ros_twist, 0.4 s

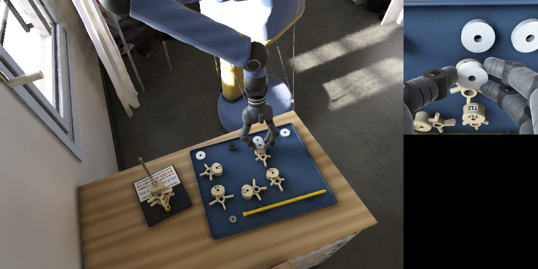R 444 -641 41, 27 -21 -94, 62 79 0, 27, tips 0 -25 176, 15 24 178, -15 23 178. Base. Camera 742 -1154 935, -46 37 -81, 74 67 -11

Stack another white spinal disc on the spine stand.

twist: {linear: {x: 0.000, y: -0.001, z: 0.015}, angular: {x: 0.00, y: 0.00, z: 0.00}}
gripper: {position: 0.012}
thumb: {thumb_x: 0.000, thumb_y: 0.004, thumb_z: -0.001}
index: {index_x: 0.000, index_y: -0.003, index_z: -0.002}
middle: {middle_x: 0.000, middle_y: -0.004, middle_z: -0.002}
cmd_vel: {linear: {x: 0.000, y: 0.000}, angular: {z: 0.000}}
